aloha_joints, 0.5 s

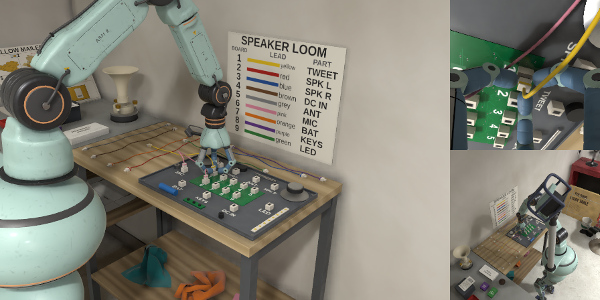R joints 9 41 107 0 26 3, 464 -84 21, 0 -2 -100, 98 -22 0, 19, tips 0 -17 133, 16 9 133, -15 9 133. Torso joints 306. Base. Camera -412 -900 603, 69 61 -39, 67 -74 2
[0.164, 0.712, 1.872, -0.002, 0.458, 0.057, 0.14, 0.000, -0.017, 0.133, 0.016, 0.009, 0.133, -0.015, 0.009, 0.133, 0.306, 0.000, 0.000, 0.000]

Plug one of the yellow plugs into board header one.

[0.136, 0.695, 1.888, -0.122, 0.450, 0.472, 0.13, 0.000, -0.017, 0.133, 0.016, 0.008, 0.133, -0.015, 0.009, 0.133, 0.306, 0.000, 0.000, 0.000]
